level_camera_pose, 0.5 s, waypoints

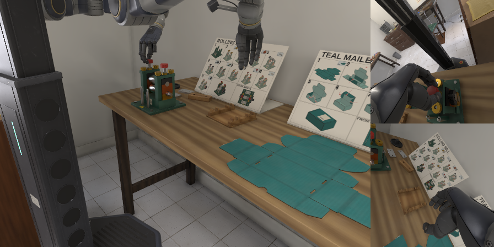R 181 163 834, 0 100 0, 27 0 96, 44, tips 15 17 124, 22 76 126, 4 76 126, -13 76 121, -27 78 109. L -166 214 1165, -1 100 0, 41 1 91, 16, tips 21 -31 123, 24 -59 124, 6 -66 125, -10 -43 56, -22 -42 51. Base. Camera 411, 0 41 91, 100 0 0
R545541458500600500527500596044t500500500i500500500m500500500r500500500l500500500 L459554541499600500541501591016t500500500i500500500m500500500r500500500l500500500 B500500500

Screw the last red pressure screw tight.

R546541458500600500527500596044i500501500 L460553541500600500554500584000t487473488i498509497m500519491
